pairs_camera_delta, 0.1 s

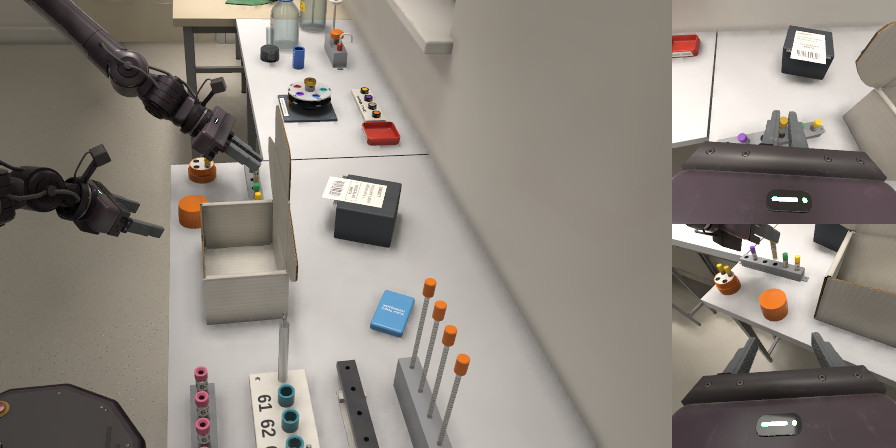R -342 -10 1152, 55 21 81, 65 50 -57, 78. L -161 -123 1284, 77 55 33, -9 60 -80, 11. Base. Camera 776, 7 -79 -60

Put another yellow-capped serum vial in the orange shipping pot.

R: position x=-1 y=+1 z=+0 | L: position x=-14 y=-25 z=-12 rotation rx=+0.2 ry=+2.2 rz=+2.0 grip=-11 | base forward=+0 left=+0 turn_left=+0.0
